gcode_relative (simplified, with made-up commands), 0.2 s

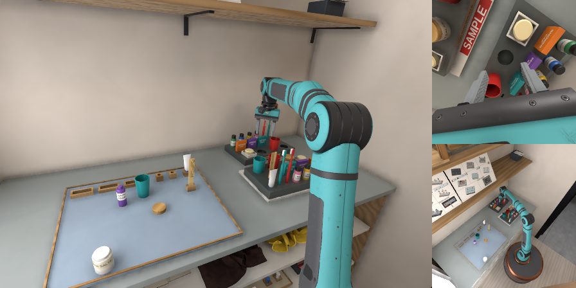R 752 -283 146, 0 0 -100, 71 71 -1, 61. Camera -88 405 557, 81 -41 -42, -43 -90 5

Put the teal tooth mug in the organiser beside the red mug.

G91 G1 X-7.5 Y47.9 Z1.0
